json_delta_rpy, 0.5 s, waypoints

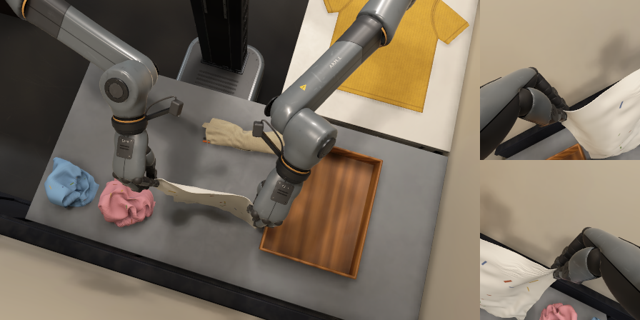R 670 134 408, 17 22 -96, 98 0 18, 0, tips 15 43 124, 24 51 125, 6 51 126, -13 48 121. L 662 361 404, 17 -20 -96, -98 -1 -18, 0, tips 14 -41 124, 24 -49 124, 6 -52 126, -13 -48 121. Base. Camera 721 349 1165, -19 -6 -98, -30 95 0

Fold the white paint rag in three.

{"right": {"position": {"x": 0.0, "y": -0.1, "z": 0.1}, "thumb": {"thumb_x": 5.7, "thumb_y": 28.8, "thumb_z": -12.9}, "index": {"index_x": -1.8, "index_y": -16.8, "index_z": -7.4}, "middle": {"middle_x": 0.0, "middle_y": -10.8, "middle_z": -6.1}, "ring": {"ring_x": -0.4, "ring_y": -0.2, "ring_z": -0.1}}, "left": {"position": {"x": 0.0, "y": 0.0, "z": 0.1}, "thumb": {"thumb_x": 6.4, "thumb_y": -29.9, "thumb_z": -13.3}, "index": {"index_x": -1.8, "index_y": 16.4, "index_z": -7.2}, "middle": {"middle_x": 0.0, "middle_y": 11.5, "middle_z": -5.9}, "ring": {"ring_x": 0.5, "ring_y": 0.0, "ring_z": 0.0}}, "base": {"forward": 0.2, "left": 0.0, "turn_left": 0.0}}
